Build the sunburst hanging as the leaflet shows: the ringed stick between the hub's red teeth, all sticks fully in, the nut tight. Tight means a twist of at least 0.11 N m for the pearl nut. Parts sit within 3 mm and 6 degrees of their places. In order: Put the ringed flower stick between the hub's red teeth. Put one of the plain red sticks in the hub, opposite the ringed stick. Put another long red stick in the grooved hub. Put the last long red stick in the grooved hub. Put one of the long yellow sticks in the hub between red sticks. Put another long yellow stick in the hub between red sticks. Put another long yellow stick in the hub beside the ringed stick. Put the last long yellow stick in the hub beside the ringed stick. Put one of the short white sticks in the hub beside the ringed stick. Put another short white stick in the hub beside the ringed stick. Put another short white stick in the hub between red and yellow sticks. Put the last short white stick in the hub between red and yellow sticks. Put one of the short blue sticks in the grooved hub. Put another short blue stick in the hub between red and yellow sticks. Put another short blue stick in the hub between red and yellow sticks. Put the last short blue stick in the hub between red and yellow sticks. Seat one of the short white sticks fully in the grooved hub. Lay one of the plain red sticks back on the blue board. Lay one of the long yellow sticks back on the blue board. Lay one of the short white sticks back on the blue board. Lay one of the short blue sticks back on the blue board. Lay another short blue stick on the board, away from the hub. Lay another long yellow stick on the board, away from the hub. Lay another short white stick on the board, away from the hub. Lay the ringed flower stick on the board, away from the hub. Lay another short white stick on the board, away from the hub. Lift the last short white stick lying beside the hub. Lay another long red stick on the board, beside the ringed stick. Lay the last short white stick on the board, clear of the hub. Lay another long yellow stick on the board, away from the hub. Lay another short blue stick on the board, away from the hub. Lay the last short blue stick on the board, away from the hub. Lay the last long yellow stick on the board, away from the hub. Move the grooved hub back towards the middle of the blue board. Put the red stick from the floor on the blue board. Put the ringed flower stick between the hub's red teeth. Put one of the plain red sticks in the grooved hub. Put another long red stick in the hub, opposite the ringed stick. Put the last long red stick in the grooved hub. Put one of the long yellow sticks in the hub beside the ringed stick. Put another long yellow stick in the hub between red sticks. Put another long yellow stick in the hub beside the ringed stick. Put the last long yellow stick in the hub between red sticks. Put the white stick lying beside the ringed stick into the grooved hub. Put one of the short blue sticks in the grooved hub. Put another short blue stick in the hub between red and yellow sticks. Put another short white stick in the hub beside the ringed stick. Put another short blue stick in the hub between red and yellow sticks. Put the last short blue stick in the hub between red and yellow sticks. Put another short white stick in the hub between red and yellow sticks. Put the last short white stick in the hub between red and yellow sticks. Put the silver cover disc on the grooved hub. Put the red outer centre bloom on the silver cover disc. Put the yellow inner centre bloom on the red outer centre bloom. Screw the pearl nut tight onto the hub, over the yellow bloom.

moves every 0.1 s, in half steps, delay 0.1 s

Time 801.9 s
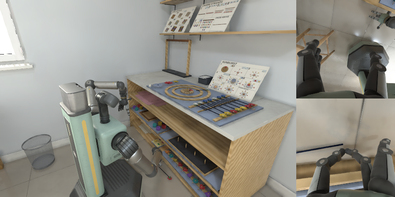C522 R525817561515596523443489582000t500490644i523591638m500505646r477591638e503735464 L439681602500600500566500425126t500576645i523426647m500426647r477426647e365607592

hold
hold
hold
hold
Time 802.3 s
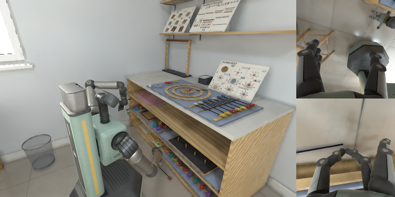C522 R525817561515596523443489582000t500490644i523591638m500505646r477591638e503735464 L439681602500600500566500425126t500576645i523426647m500426647r477426647e365607592

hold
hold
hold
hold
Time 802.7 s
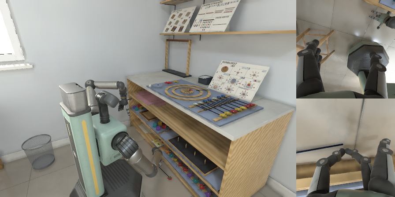C522 R525817561515596523443489582000t500490644i523591638m500505646r477591638e503735464 L439681602500600500566500425126t500576645i523426647m500426647r477426647e365607592

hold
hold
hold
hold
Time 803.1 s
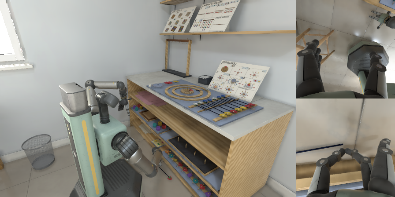C522 R525817561515596523443489582000t500490644i523591638m500505646r477591638e503735464 L439681602500600500566500425126t500576645i523426647m500426647r477426647e365607592

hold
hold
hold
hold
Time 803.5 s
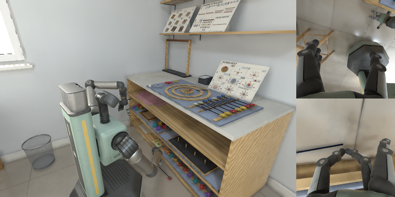C522 R525817561515596523443489582000t500490644i523591638m500505646r477591638e503735464 L439681602500600500566500425126t500576645i523426647m500426647r477426647e365607592

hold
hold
R501502501
R503506500
